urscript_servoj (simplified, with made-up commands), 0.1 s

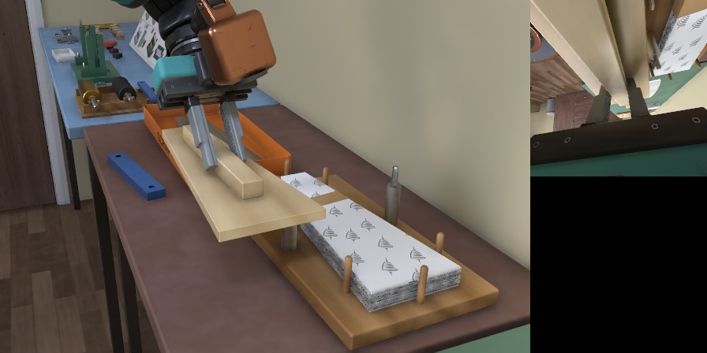R joints -37 -2 111 -33 92 125, 527 206 140, 8 -61 -78, 99 14 0, 25. Camera 389 -408 389, 27 88 -40, 96 -29 0
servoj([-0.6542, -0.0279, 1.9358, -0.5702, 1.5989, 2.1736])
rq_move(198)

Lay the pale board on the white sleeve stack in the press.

servoj([-0.5899, 0.0280, 1.8558, -0.5965, 1.5875, 2.1096])
rq_move(255)
